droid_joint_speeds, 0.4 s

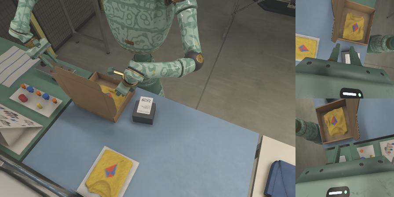R joints 82 62 -93 90 136 -79 -47, 458 -293 306, -1 49 -87, 100 -1 -2, 30. L joints 50 34 -45 96 112 -108 -10, 465 128 309, -1 -48 -88, -100 1 0, 31. Torso joints 516. Base. Camera 900 502 1060, -49 -26 -83, -43 90 -3

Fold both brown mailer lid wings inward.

[0.11, -0.23, -0.05, -0.40, 0.21, -0.14, -0.12, 0.73, 0.14, -0.16, 0.07, -0.37, 0.05, -0.10, -0.16, 0.72, -0.006, 0.000, 0.000, 0.000]
